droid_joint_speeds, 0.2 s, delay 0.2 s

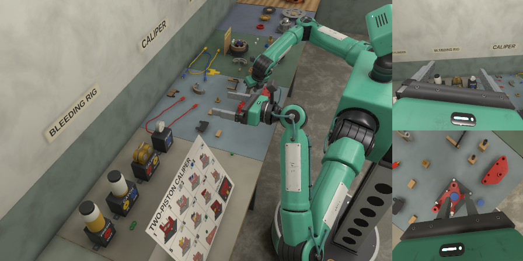R joints 90 29 -93 111 -108 96 115, 562 -100 130, 28 -18 -94, -55 -83 0, 35. L joints 8 74 46 142 57 -76 -150, 444 438 499, 99 9 -7, 7 -97 -22, 110. Torso joints 634. Base. Camera 123 1072 1099, 40 -58 -71, -86 -51 -6

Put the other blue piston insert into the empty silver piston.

[0.01, 0.41, -0.03, 0.41, -0.01, -0.45, -1.24, 0.57, 0.01, 0.02, 0.00, -0.01, 0.01, 0.00, 0.00, 0.00, -0.005, 0.000, 0.000, 0.00]
